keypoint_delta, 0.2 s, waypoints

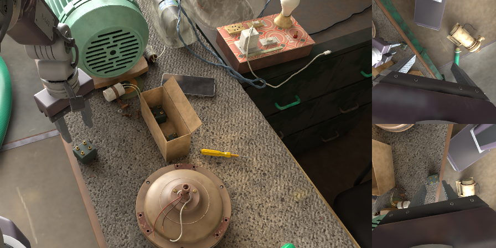R -212 709 496, 1 100 -1, -69 0 -73, 49. L -437 502 530, 0 100 0, -94 0 33, 110. Camera 829, 4 81 59, 100 -5 0

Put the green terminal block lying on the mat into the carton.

R500523500495500498502500503 L500500501
